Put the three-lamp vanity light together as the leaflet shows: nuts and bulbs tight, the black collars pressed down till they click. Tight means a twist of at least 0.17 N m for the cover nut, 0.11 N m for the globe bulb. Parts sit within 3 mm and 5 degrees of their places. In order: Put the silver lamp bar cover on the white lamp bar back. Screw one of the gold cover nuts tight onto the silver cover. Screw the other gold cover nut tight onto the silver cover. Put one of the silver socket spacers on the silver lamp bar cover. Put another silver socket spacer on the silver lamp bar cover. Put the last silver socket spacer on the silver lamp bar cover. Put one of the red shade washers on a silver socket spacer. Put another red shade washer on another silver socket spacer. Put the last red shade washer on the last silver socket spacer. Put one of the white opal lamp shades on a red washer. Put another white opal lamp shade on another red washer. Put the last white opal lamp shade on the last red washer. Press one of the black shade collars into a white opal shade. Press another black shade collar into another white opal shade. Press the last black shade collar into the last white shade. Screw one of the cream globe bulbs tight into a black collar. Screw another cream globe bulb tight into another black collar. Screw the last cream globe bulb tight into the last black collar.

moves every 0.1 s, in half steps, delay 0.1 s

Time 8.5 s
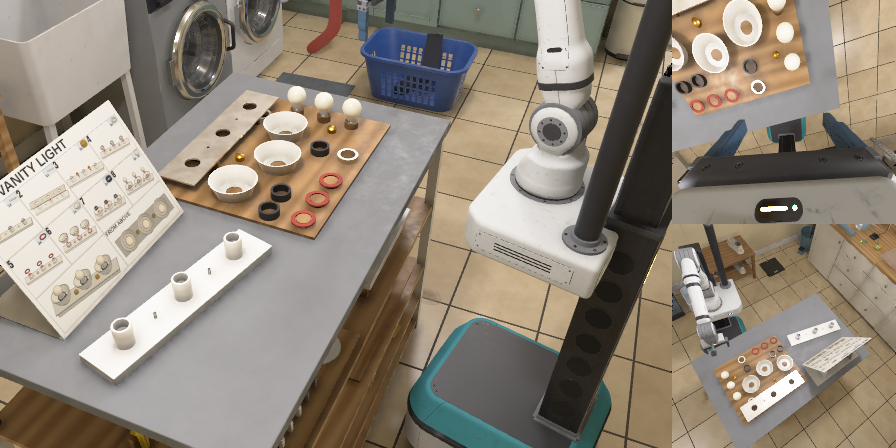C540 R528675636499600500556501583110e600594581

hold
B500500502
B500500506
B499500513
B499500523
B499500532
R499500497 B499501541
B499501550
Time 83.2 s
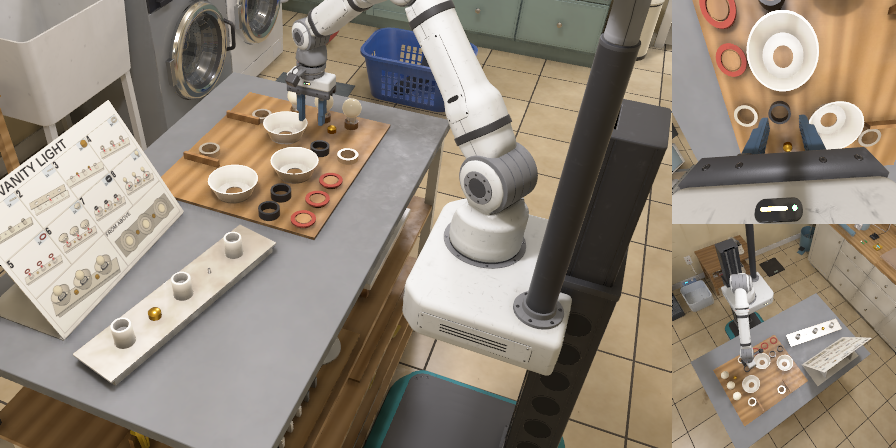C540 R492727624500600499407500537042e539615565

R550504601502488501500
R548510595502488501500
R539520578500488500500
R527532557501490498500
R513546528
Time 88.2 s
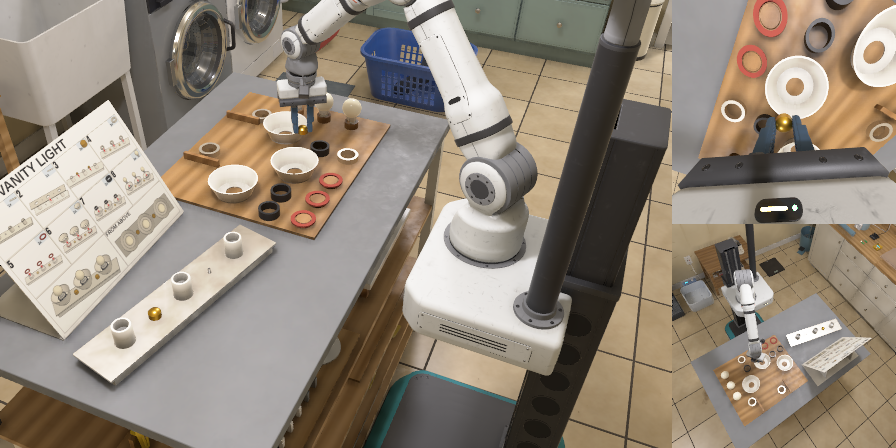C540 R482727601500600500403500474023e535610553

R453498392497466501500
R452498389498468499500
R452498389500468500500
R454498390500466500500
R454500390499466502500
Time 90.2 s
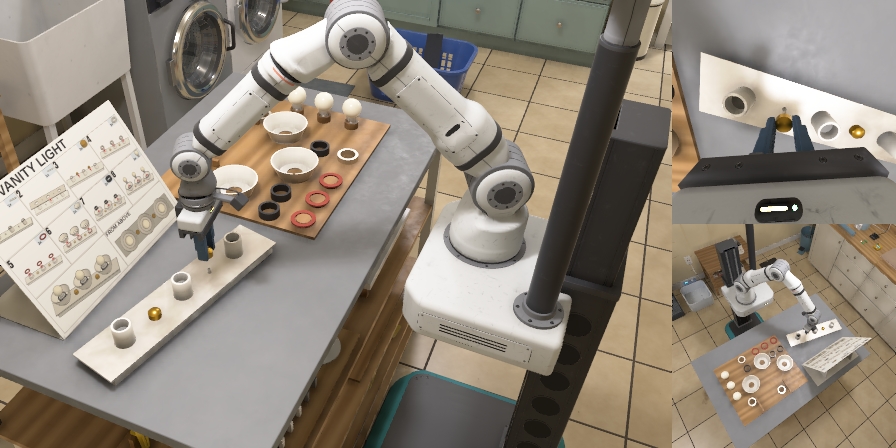C540 R440738504500600499479500402023e509619508

R500524500
R500508500
hold
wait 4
R502502501
R501506503
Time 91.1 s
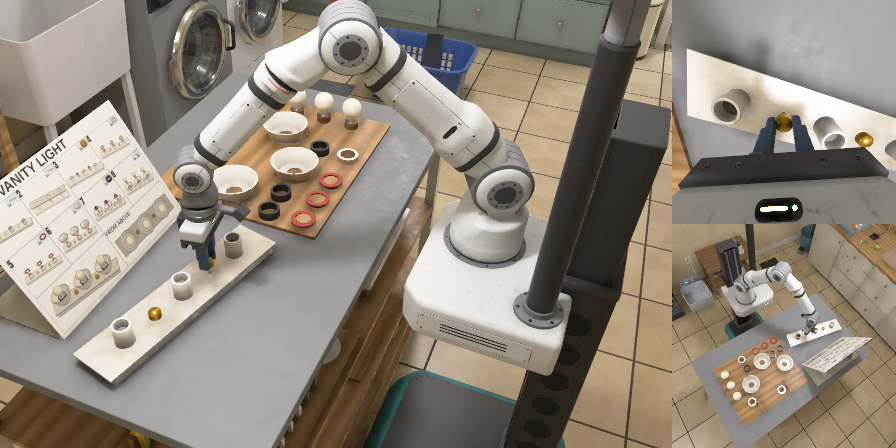C540 R440742504500600500479500402023e508620508

R501510503
R500510500
R500512500
R500512500
R500512500
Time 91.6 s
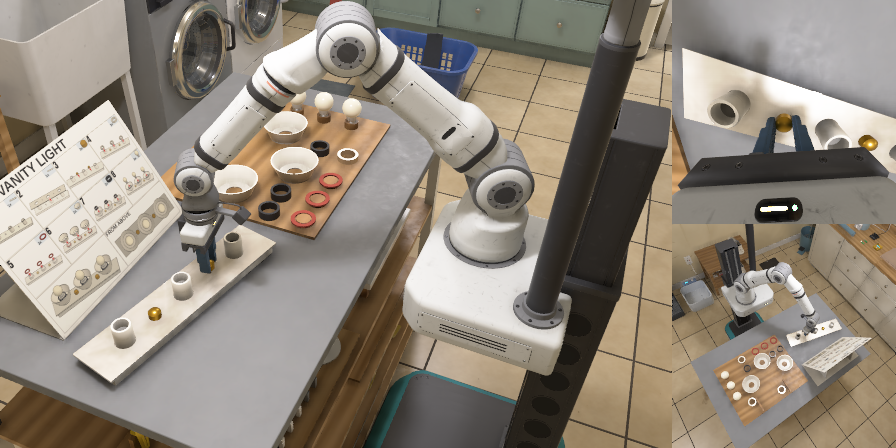C540 R440745505500600500479500402023e506621508

R500510500
R500508500
hold
R500498500
hold
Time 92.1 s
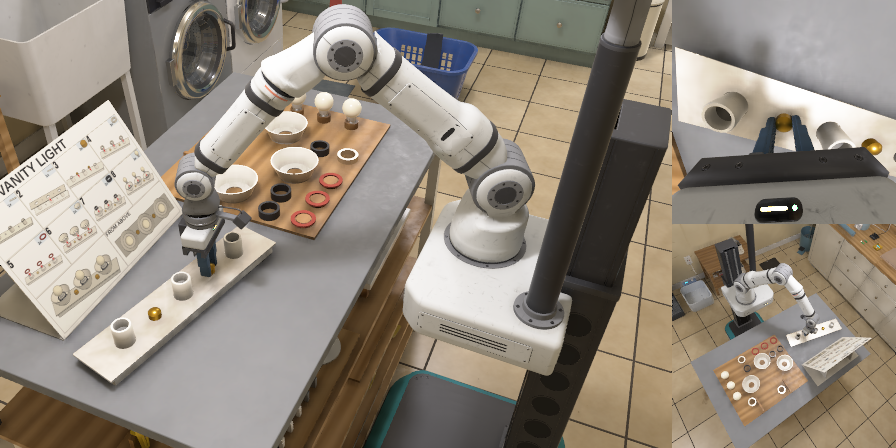C540 R440746504500600500479499402023e506622508

hold
hold
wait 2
R500500500500544500500
R500500500500590500500
R500500500500616500500
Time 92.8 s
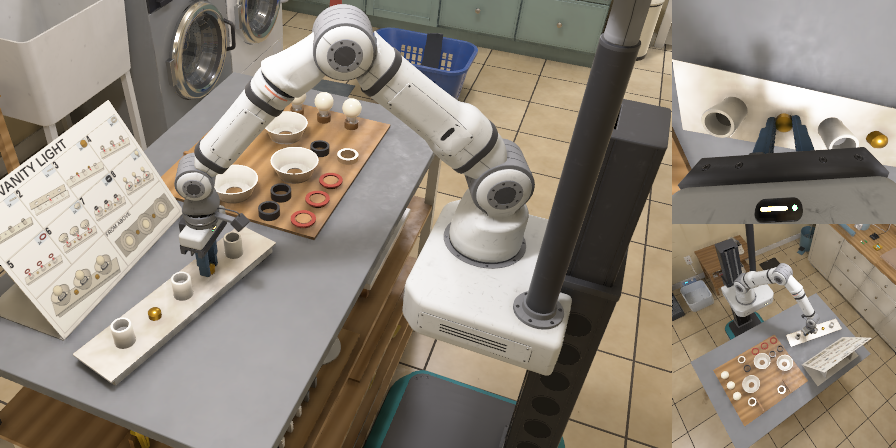C540 R440746504500600499442500418023e506622508

R500500500500616500500
R500500500500616500500
R500500500500618500500
R500500500500618500500
R500500500500618500500
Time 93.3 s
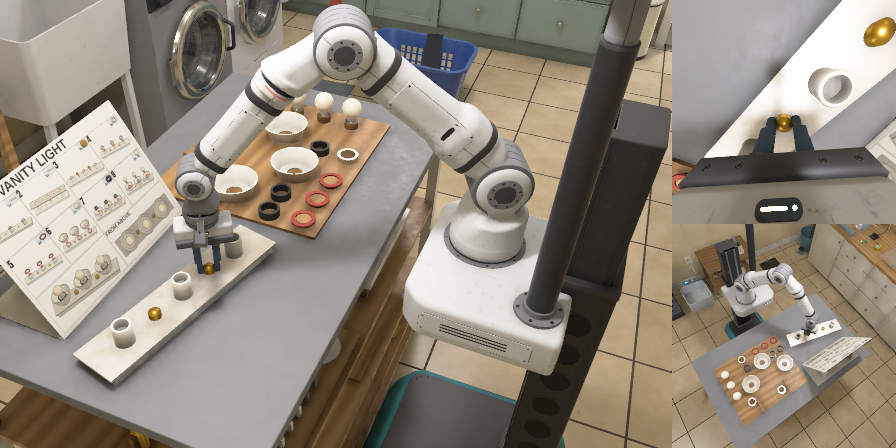C540 R440746504500600499400500497023e506622508

R500500500500616500500
R500500500500612500500
R500500500500586500500
R500500500500558500500
R500500500500542500500
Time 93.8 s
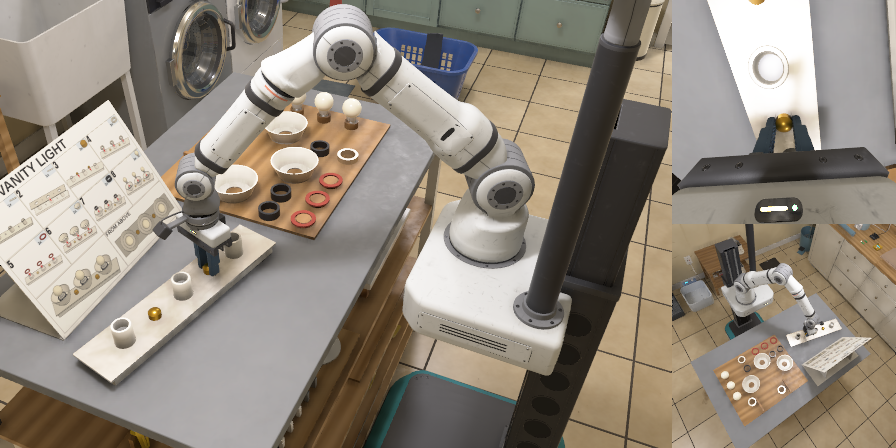C540 R440746504500600499430500572023e506622508

R500500500500540500500
R500500500500540500500
R500500500500544500500
R500500500500568500500
R500500500500596500500
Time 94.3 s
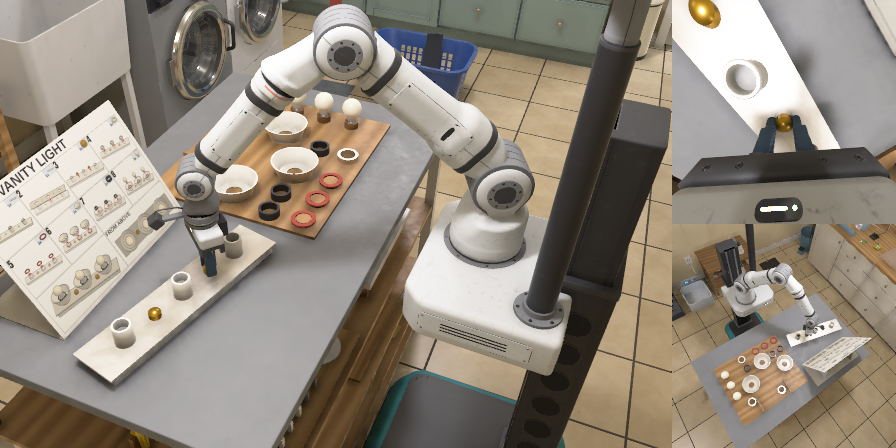C540 R440746504500600500467500594023e506622508

R500500500500612500500
R500500500500616500500
R500500500500618500500
R500500500500618500500
R500500500500618500500
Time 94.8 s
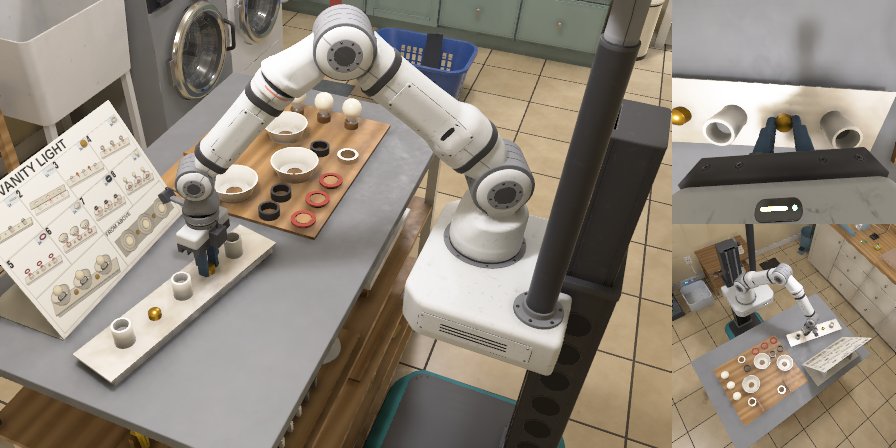C540 R440746504500600500570500571023e506622508

R500500500500616500500
R500500500500616500500
R500500500500618500500
R500500500500618500500
R500500500500616500500
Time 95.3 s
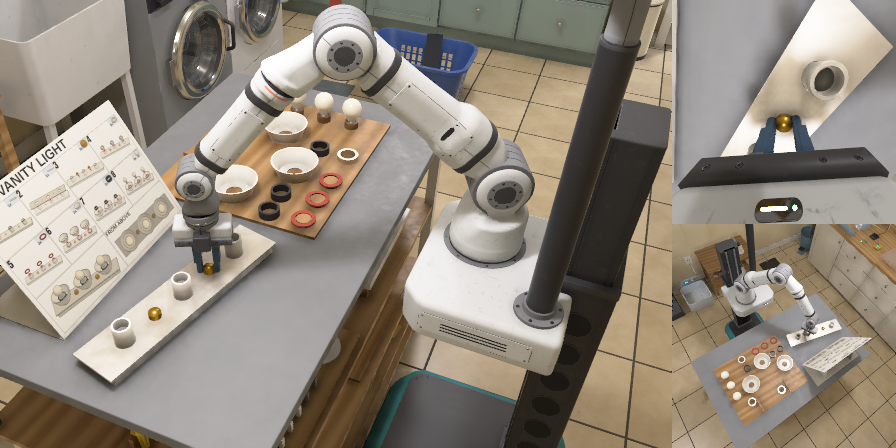C540 R440746504500600500599500487023e506622508

R500500500500616500500
R500500500500618500500
R500500500500618500500
R500500500500610500500
R500500500500572500500
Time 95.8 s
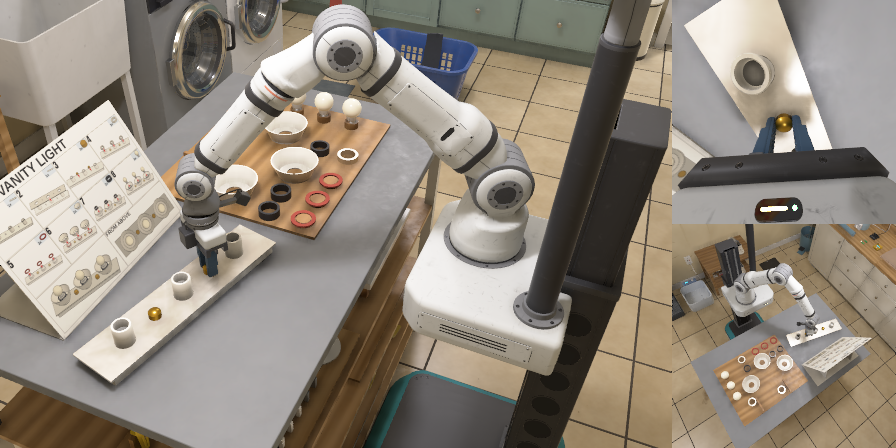C540 R440746504500600500541500409023e506622508

R500500500500528500510
R500500500500504500508
hold
hold
R502500501500492500500
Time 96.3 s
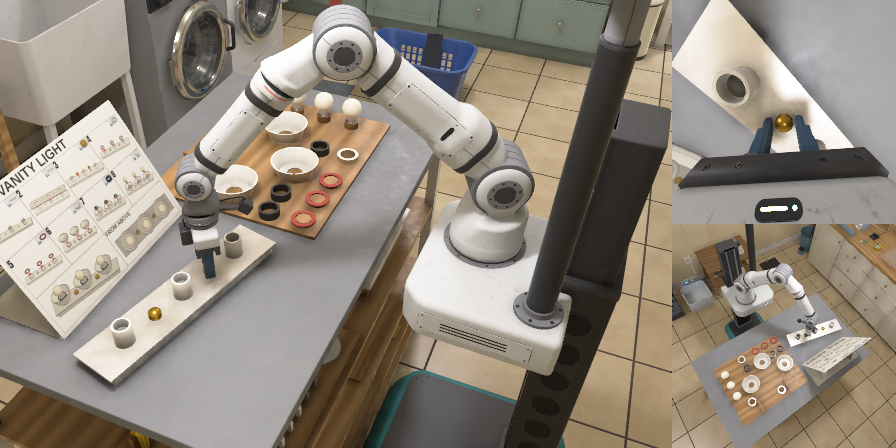C540 R440746504500600500529500404031e506622508

R502500501500454500500
R500500500500412500500
R500500500500388500500
R500500500500384500500
R500498500500382500500
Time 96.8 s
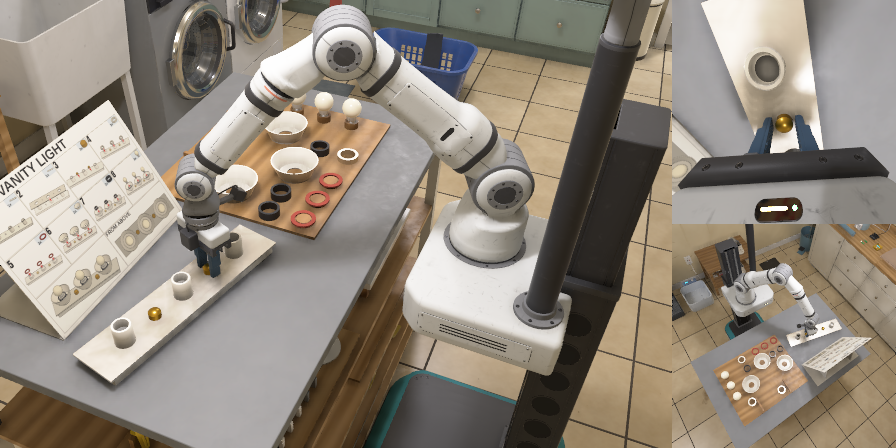C540 R440747505500600500585500447031e506622508

R500498500500382500500
R500500500500382500500
R500500500500384500500
R500500500498384499500
R500498500500382500500
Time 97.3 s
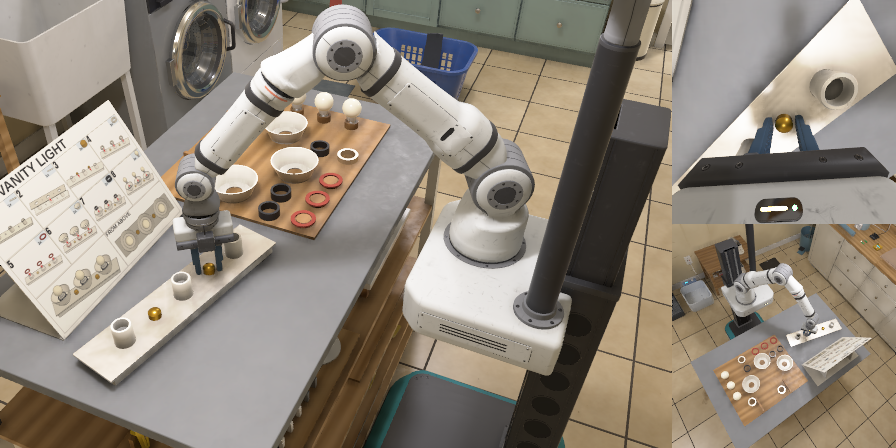C540 R440746504500600499589501546031e506622508

R502500501500382500500
R503500499500382500500
R500500500500384500500
R500500500500384500500
R500500500500382500500
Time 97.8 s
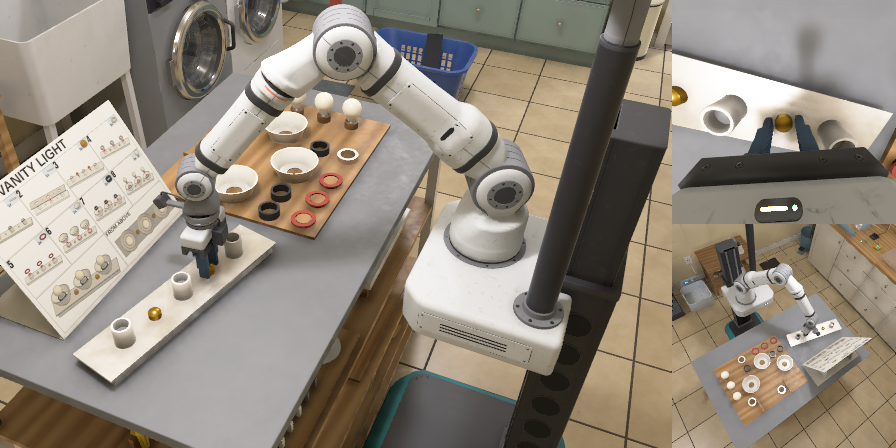C540 R440746504500600499506501600031e506622508

R500500500500382500500
R500498500500382500500
R500498500500384500500
R500498500500384500500
R500500500500382500500
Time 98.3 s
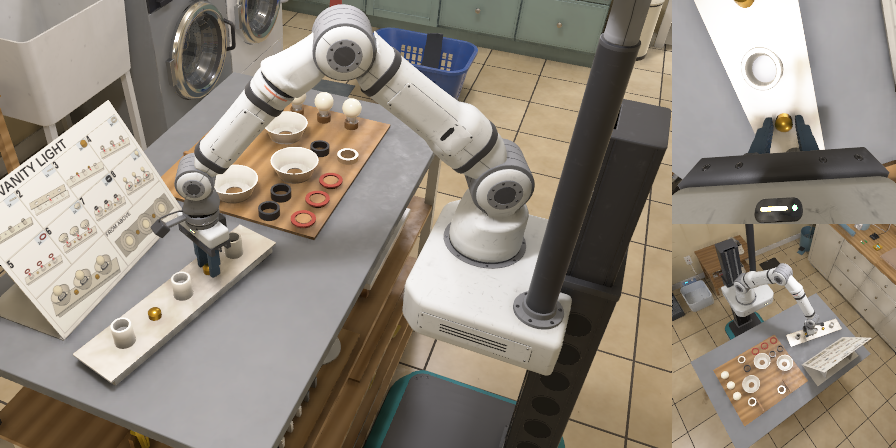C540 R440746504500600499418500557031e506622508

R500500500500382500500
R500500500500382500500
R500500500500384500500
R500500500500384500500
R500500500499382502500
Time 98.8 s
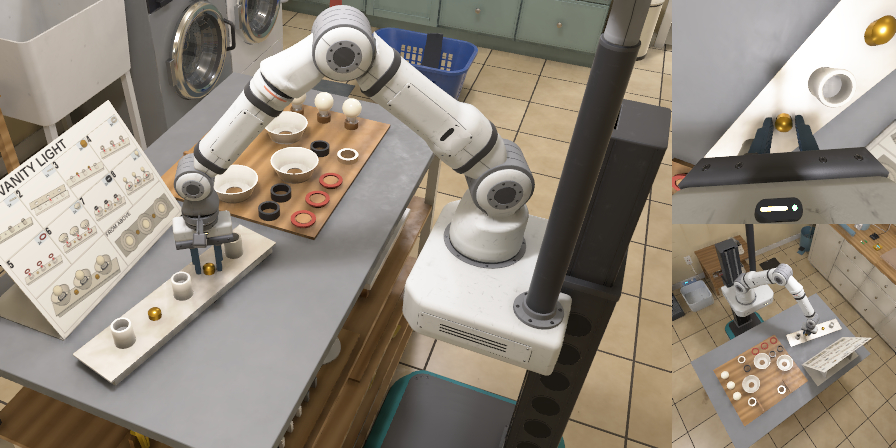C540 R440746504500600500414500449031e505623508

R502500501499382502500
R502498501500384500500
R500498500500390500500
R500500500500428500500
R500500500
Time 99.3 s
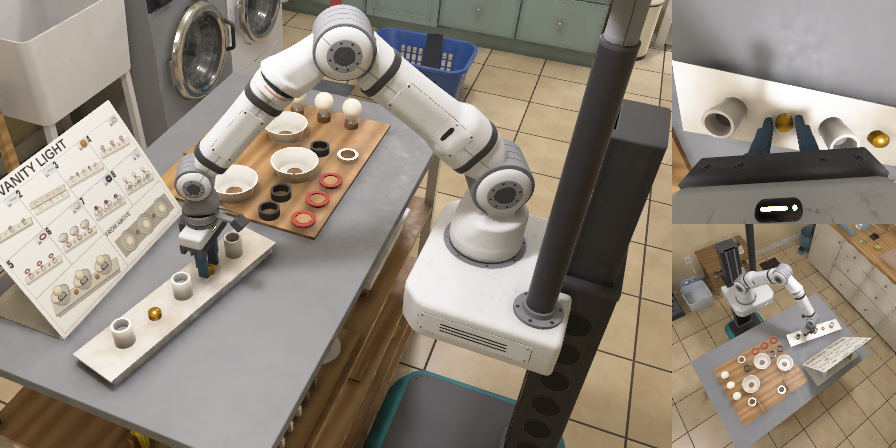C540 R440746505500600500480500402031e506622508

R500500500500496500500
hold
hold
R503498499
R503498499500500500481
hold
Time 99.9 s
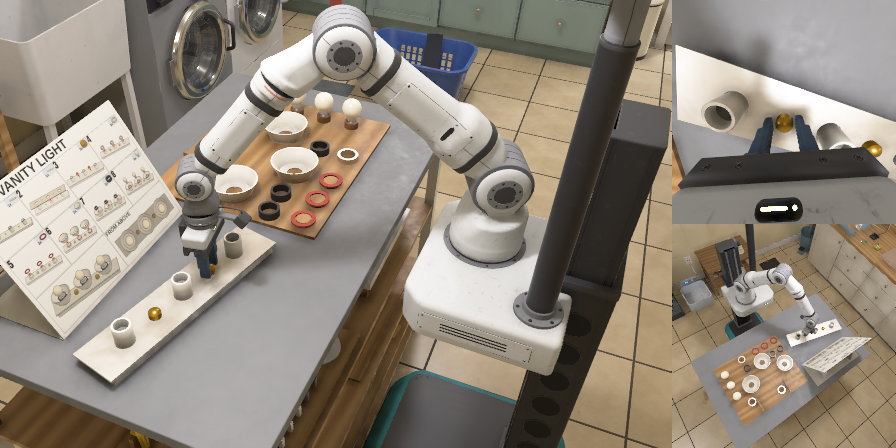C540 R441746504500600500481500402031e506622508

hold
hold
hold
hold
R500500500500508500500
R500500500500546500500
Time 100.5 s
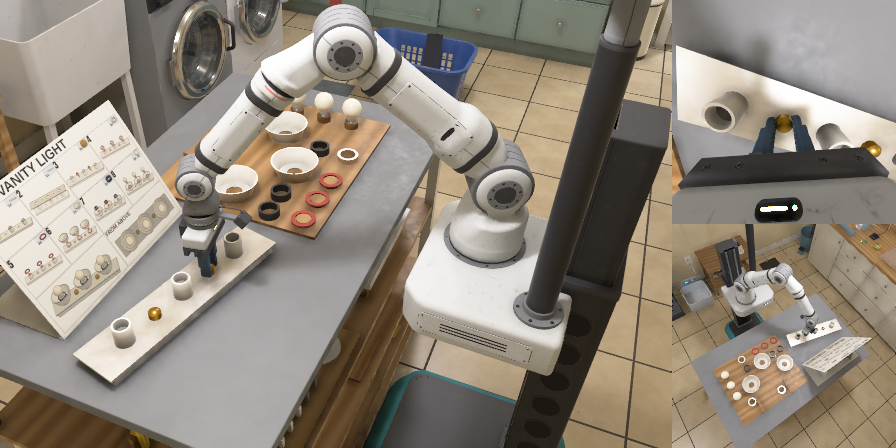C540 R441746504500600500480500402024e506622508

R500500500500588500500
R500500500500612500500
R500500500500616500500
R499500502500618500500
R499500502500618500500
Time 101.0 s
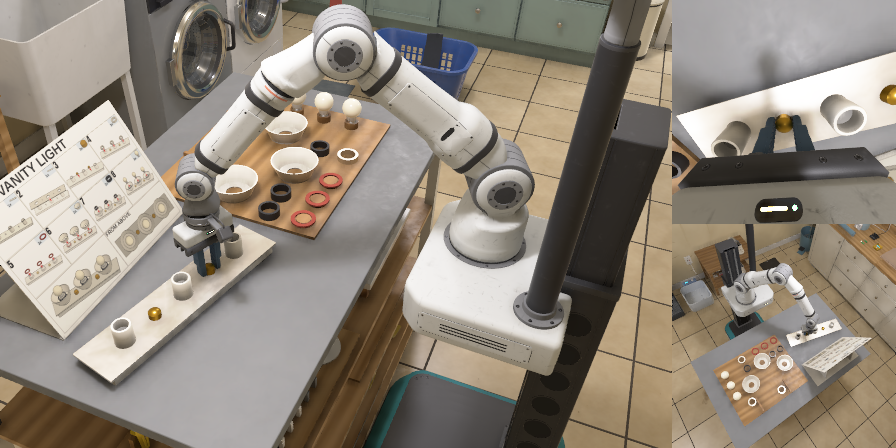C540 R440746504500600499410500456024e506622508

R501500503500618500500
R501500503500612500500
R501500503500586500500
R501500503500558500500
R502500501500544500500
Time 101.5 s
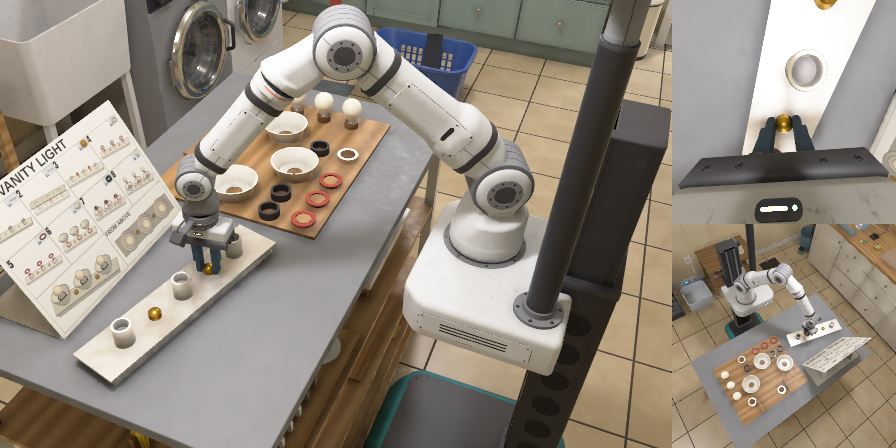C540 R440746504500600499406500533024e506622508

R502500501501540498500
R502500501501538498500
R502500501500542500500
R502500501500570500500
R504500502500598500500
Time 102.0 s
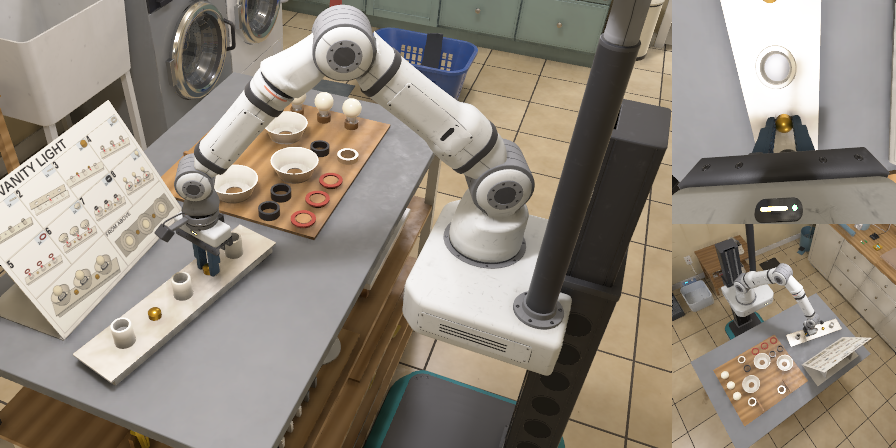C540 R440746504500600499425500566024e506622508

R504500502501614498500
R504500502501616498500
R504500502501618498500
R504500500500618500500
R504500500500618500500
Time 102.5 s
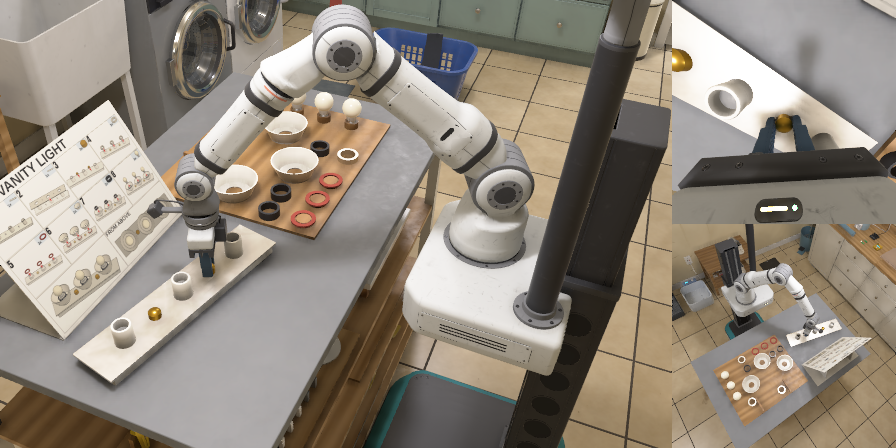C540 R440746504500600499515501599024e506622508

R503500499501616498500
R503500499499618497500
R503500499500618500500
R503500499500618500500
R503500499500616500500
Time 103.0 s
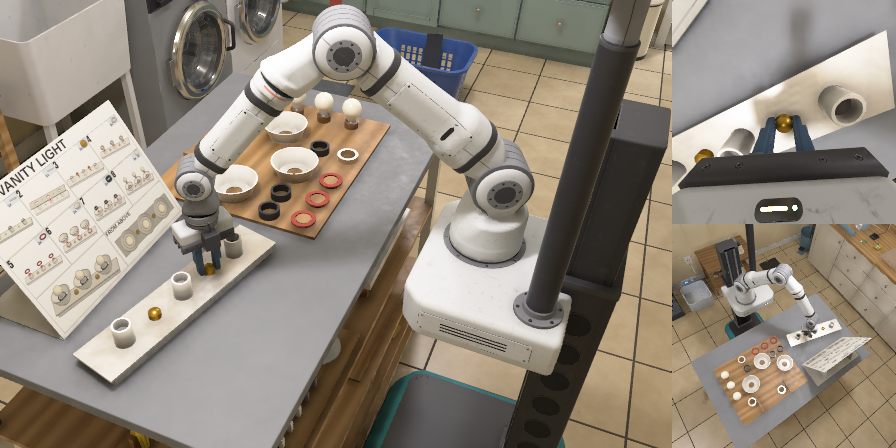C540 R440746505500600500593500537024e506622508

R503500499500618500500
R501500498500618500500
R501500498500618500500
R501500498500616500500
R501500498500618500500
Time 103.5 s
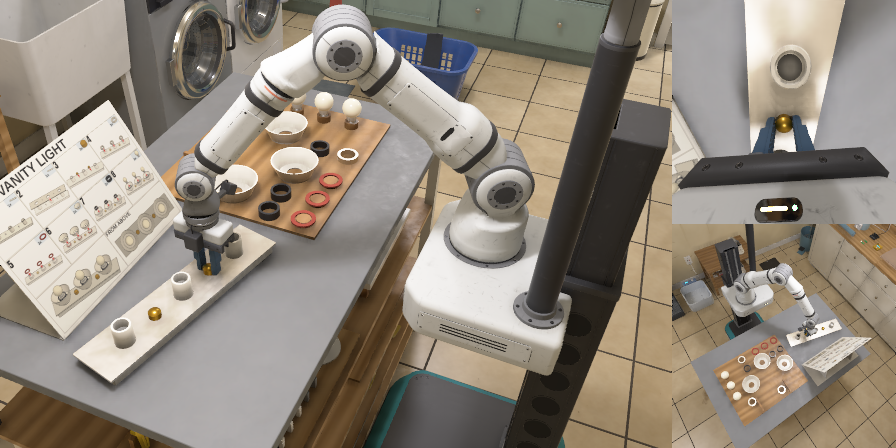C540 R441746505500600500573500431024e506622508

R501500498500610500500
R500500500500572500500
R500500500500530500510
R500500500500506500507
hold
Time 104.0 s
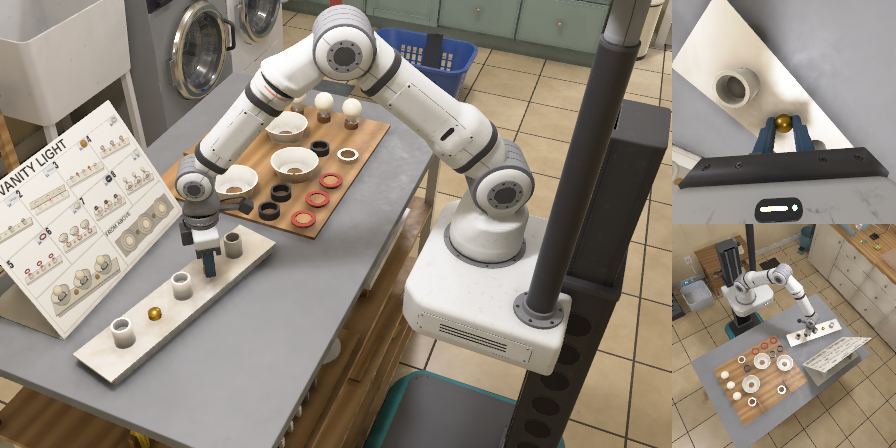C540 R441747504500600500528500404030e506622508

hold
R500500500500492500500
R500500500500454500500
R500500500500410500500
R500498500500388500500
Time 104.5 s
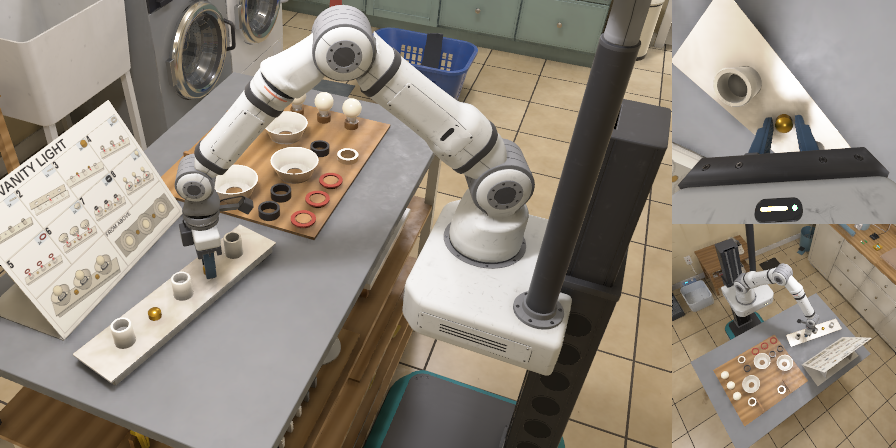C540 R441747504500600500547500412031e506622508

R500498500500384500500
R500500500500382500500
R500500500498382499500
R500500500498382499500
R500500500500382500500
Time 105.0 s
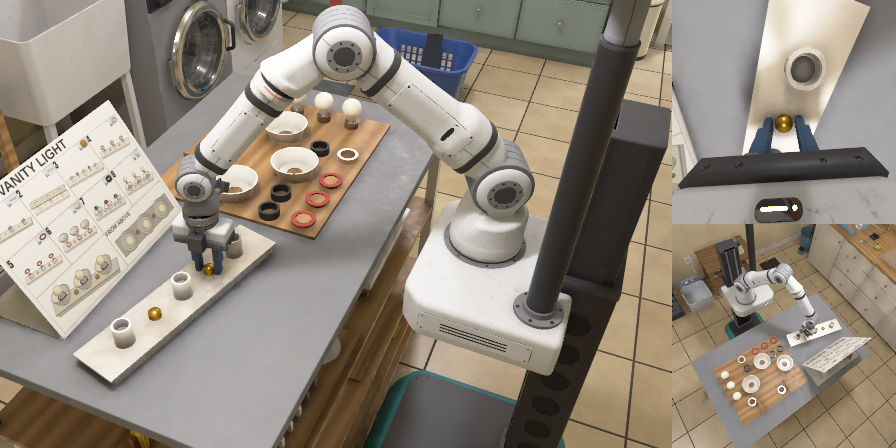C540 R440747504500600499600500495031e506623508

R500500500500382500500
R501498498500384500500
R500498500500384500500
R502500501500382500500
R502500501500382500500
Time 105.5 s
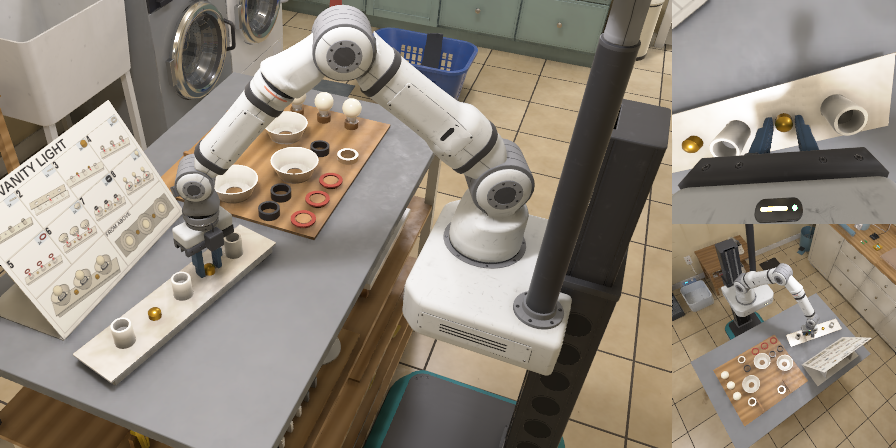C540 R440746504500600500555500583031e506622508

R500500500498384499500
R500500500500384500500
R500500500500382500500
R500500500500382500500
R500498500500382500500
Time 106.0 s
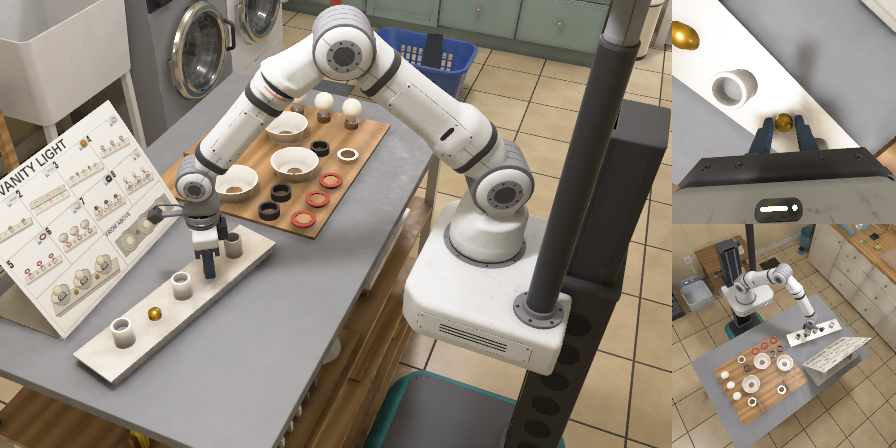C540 R440747504500600499447500585031e506622508

R500500500500384500500
R500500500500384500500
R500500500500382500500
R500498500500382500500
R500498500500382500500
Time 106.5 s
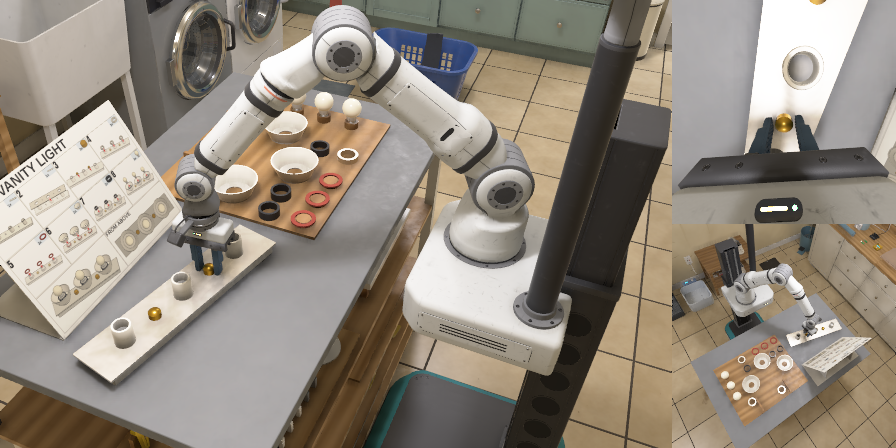C540 R440747504500600500400500509031e506622508

R500500500500384500500
R502500501500384500500
R501500498500382500500
R501498498500382500500
R500500500500390500500
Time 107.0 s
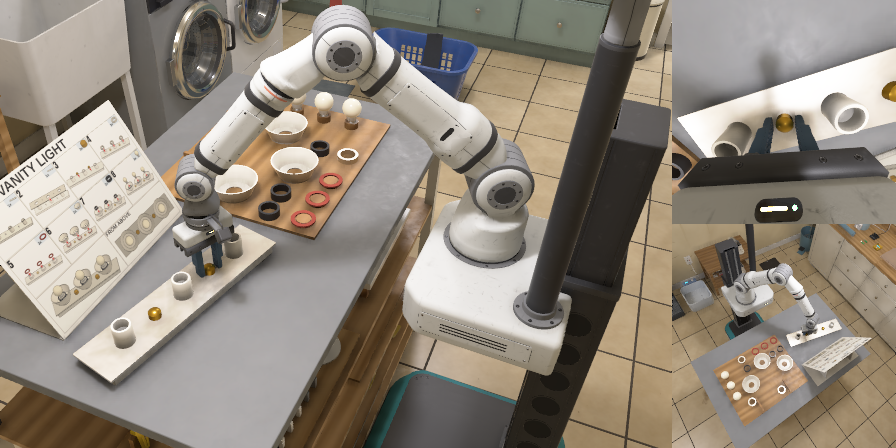C540 R440747504500600500442500419031e506622508

R500500500498428499500
hold
hold
hold
R502500501500500500481
hold
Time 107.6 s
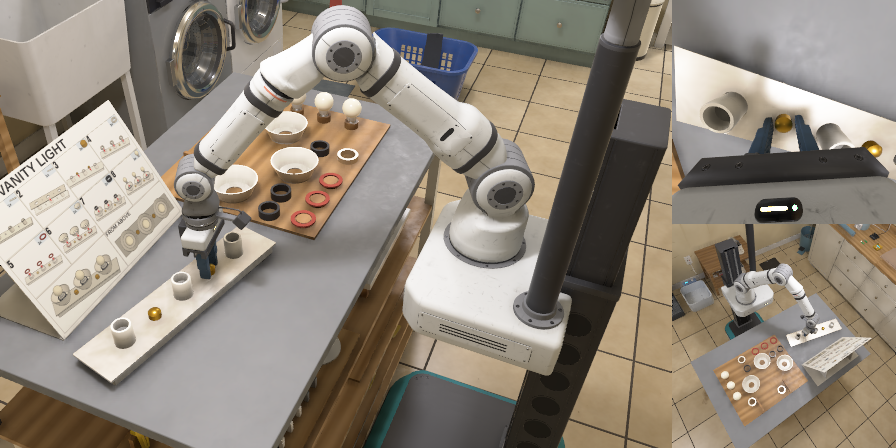C540 R441747504500600499480499402031e506623508

hold
hold
hold
hold
R500498500500526500500
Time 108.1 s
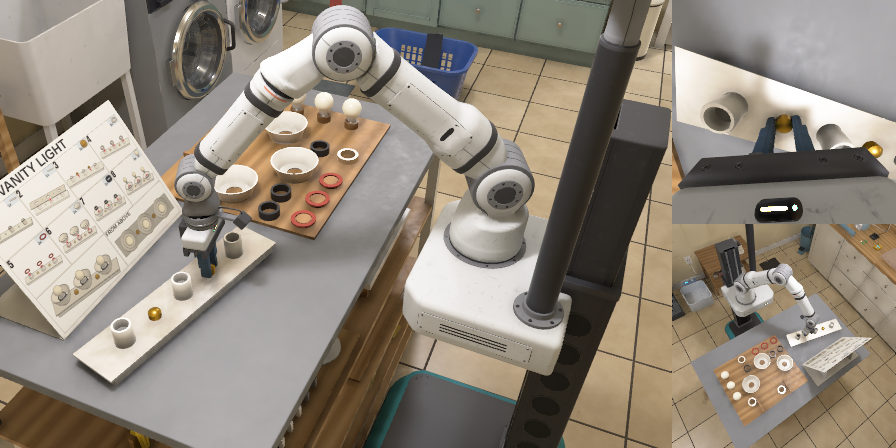C540 R441747504500600499480499402024e506623508

R500498500502570501500
R500498500502602501500
R499498502500614500500
R499498502500618500500
R499498502500618500500
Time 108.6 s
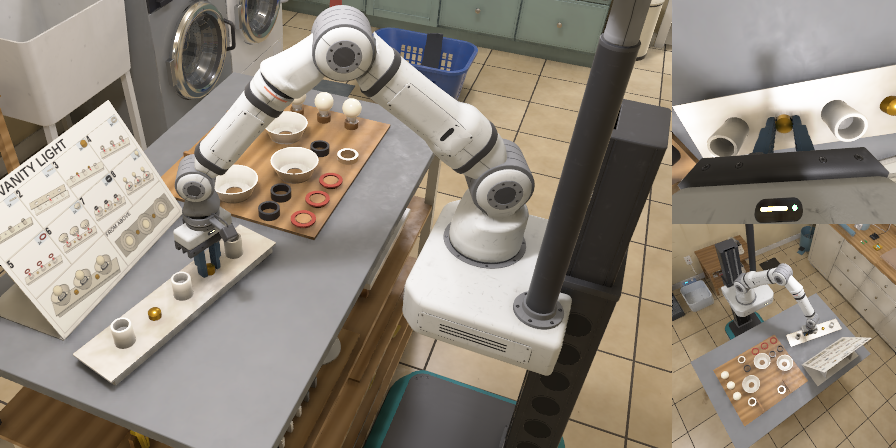C540 R440747504500600499415500448024e506623508

R501498503502618501500
R501498503502618501500
R501498503500618500500
R501498503500616500500
R501498503501616498500
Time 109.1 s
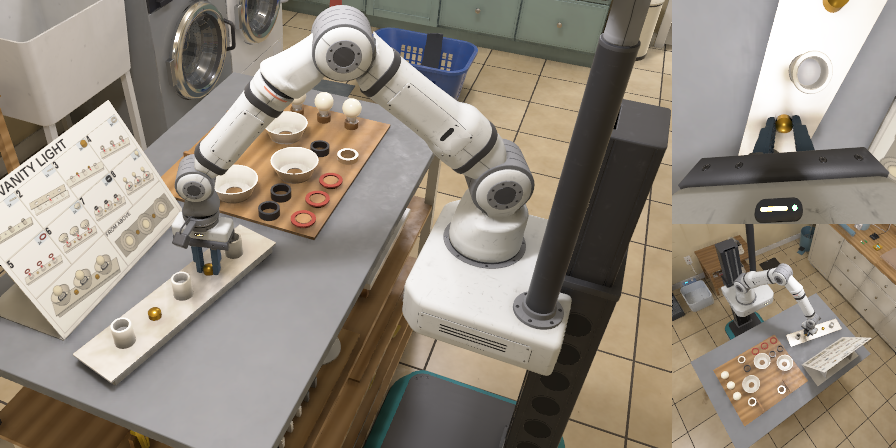C540 R440747504500600499407500538024e506622508

R504500502501618498500
R504500502501618498500
R504500502500618500500
R504500502500616500500
R504500502501618498500
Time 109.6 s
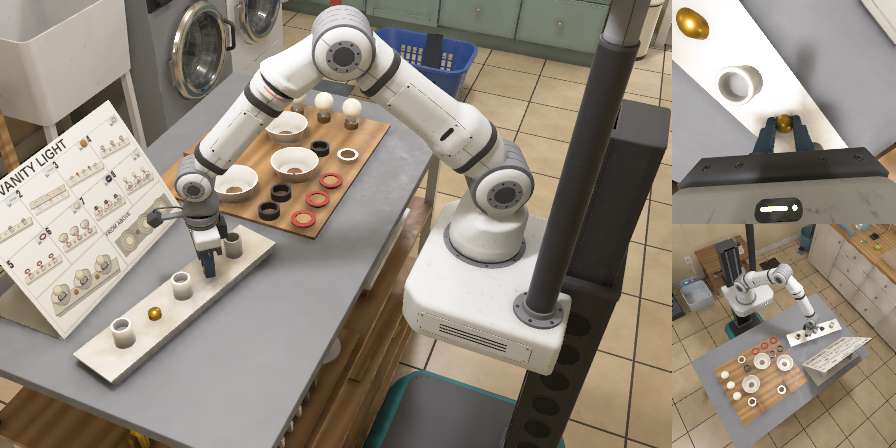C540 R440747504499600499495501600024e506622508

R504500500501618498500
R504500500501618498500
R503500499500616500500
R503500499500616500500
R503500499500618500500
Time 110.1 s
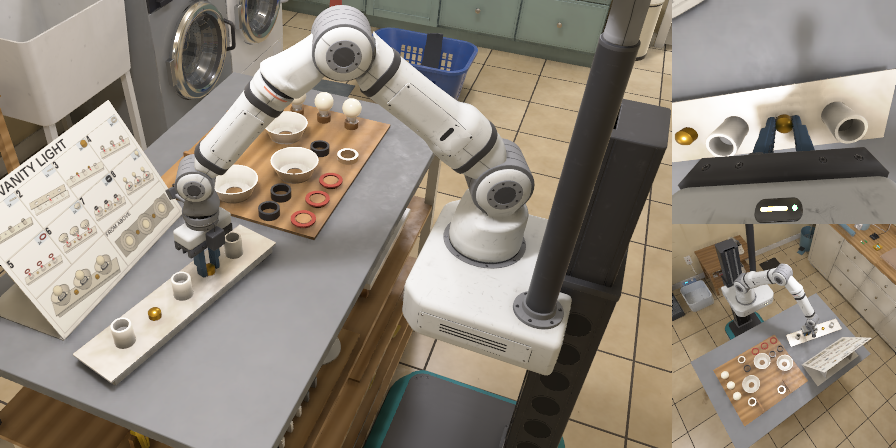C540 R440747505500600500583501556024e506623508

R503500499500618500500
R503500499500618500500
R501500498500618500500
R501500498500618500500
R501500498500616500500
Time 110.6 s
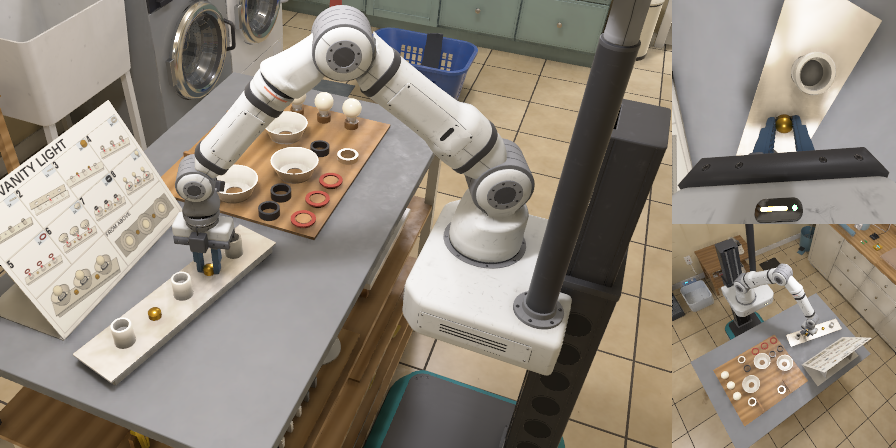C540 R440747505500600500594500466024e506623508

R501500498500616500500
R501500498500618500500
R501500498500594500500
R500500500500548500500
R500500500500514500510
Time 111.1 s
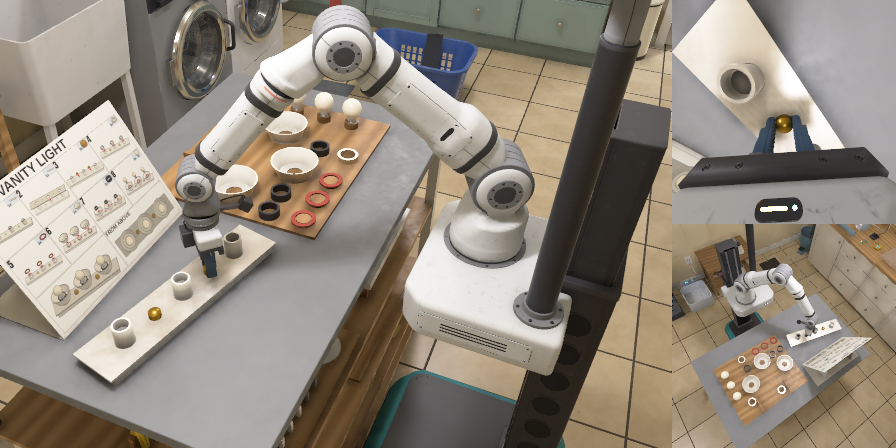C540 R441747504500600500530500405024e506623508

R500500500500502500507
hold
hold
R500498500500474500500
R500498500500430500500
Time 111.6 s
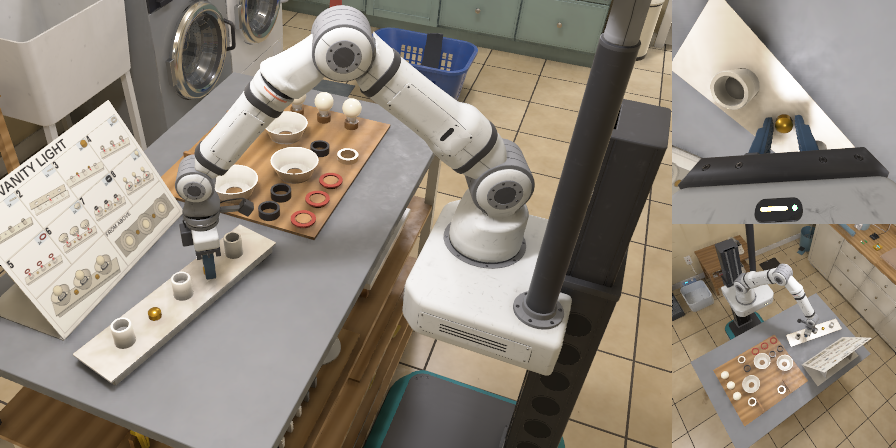C540 R441747504500600500533500406031e505623508

R500500500500396500500
R500500500500384500500
R500500500500384500500
R500498500498384499500
R500500500498382499500
